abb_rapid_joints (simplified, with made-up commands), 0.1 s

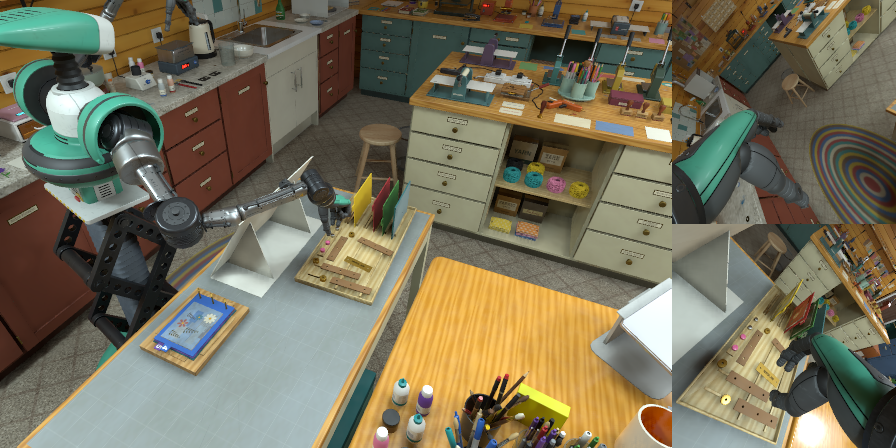R joints -33 61 46 88 85 -66 -43, 355 -612 193, -1 -11 -99, 96 28 -4, 35, tips 15 22 124, 24 72 126, 7 72 125, -10 40 66, -21 39 59. L joints 102 42 -50 88 69 -109 35, 507 226 584, 0 0 -100, -100 0 0, 96, tips 15 12 123, 21 -106 124, 4 -106 125, -13 -107 122, -28 -104 102. Torso joints 351. Base. Camera -406 -1259 977, 61 50 -61, 64 -76 1
T_ROB_R: MoveAbsJ [-32.6,61.4,45.7,88.1,84.7,-66.2,-43.3], v10, fine, tool0;
T_ROB_R: g_MoveTo 35.2;
T_ROB_R: Set_thumb [14.7,21.7,124.1];
T_ROB_R: Set_index [24.1,71.9,125.6];
T_ROB_R: Set_middle [6.6,71.8,125.5];
T_ROB_R: Set_ring [-9.7,39.9,66.0];
T_ROB_R: Set_little [-21.1,39.3,59.3];
T_ROB_L: MoveAbsJ [102.2,42.0,-50.4,87.9,68.6,-109.2,35.4], v10, fine, tool0;
T_ROB_L: g_MoveTo 96.0;
T_ROB_L: Set_thumb [15.0,12.0,123.1];
T_ROB_L: Set_index [21.1,-105.7,124.2];
T_ROB_L: Set_middle [4.0,-106.2,125.3];
T_ROB_L: Set_ring [-12.5,-106.9,121.5];
T_ROB_L: Set_little [-28.1,-104.4,102.2];
Set_torso [350.8];
Set_base [0.0,0.0,0.0];

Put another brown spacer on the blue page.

T_ROB_R: MoveAbsJ [-33.7,63.8,48.3,89.2,82.8,-70.0,-42.5], v300, fine, tool0;
T_ROB_R: g_MoveTo 35.4;
T_ROB_R: Set_thumb [14.8,21.3,124.2];
T_ROB_R: Set_index [24.0,71.5,125.6];
T_ROB_R: Set_middle [6.5,72.0,125.4];
T_ROB_R: Set_ring [-9.7,39.9,65.6];
T_ROB_R: Set_little [-20.8,39.3,59.4];
T_ROB_L: MoveAbsJ [102.3,41.9,-50.5,87.8,68.5,-109.2,35.4], v10, fine, tool0;
